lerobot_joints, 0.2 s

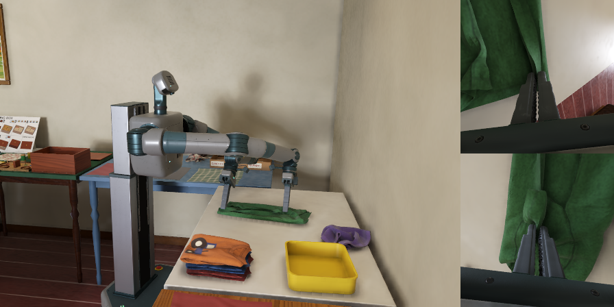R joints 92 -7 -112 54 -88 94 -122, 698 -7 818, 1 -42 -91, -2 91 -42, 6. L joints 63 31 -82 133 63 -67 100, 405 -46 808, 2 -57 -82, 2 -82 57, 4. Torso joints 624. Base. Camera 941 -1720 1472, -28 93 -22, 96 29 2
{"right_j1.pos": 92.3, "right_j2.pos": -6.7, "right_j3.pos": -112.2, "right_j4.pos": 54.4, "right_j5.pos": -88.2, "right_j6.pos": 94.2, "right_j7.pos": -121.7, "right_grip.pos": 5, "left_j1.pos": 63.0, "left_j2.pos": 31.3, "left_j3.pos": -81.6, "left_j4.pos": 133.2, "left_j5.pos": 62.6, "left_j6.pos": -66.6, "left_j7.pos": 100.3, "left_grip.pos": 3, "t1.pos": 623.9, "forward.pos": 0.0, "left.pos": 0.0, "turn_left.pos": 0.0}

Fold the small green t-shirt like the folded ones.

{"right_j1.pos": 92.4, "right_j2.pos": -4.0, "right_j3.pos": -110.1, "right_j4.pos": 57.4, "right_j5.pos": -87.4, "right_j6.pos": 91.5, "right_j7.pos": -121.2, "right_grip.pos": 22, "left_j1.pos": 65.0, "left_j2.pos": 29.5, "left_j3.pos": -82.3, "left_j4.pos": 132.4, "left_j5.pos": 64.1, "left_j6.pos": -70.0, "left_j7.pos": 101.5, "left_grip.pos": 21, "t1.pos": 623.9, "forward.pos": -0.1, "left.pos": 0.1, "turn_left.pos": 0.0}
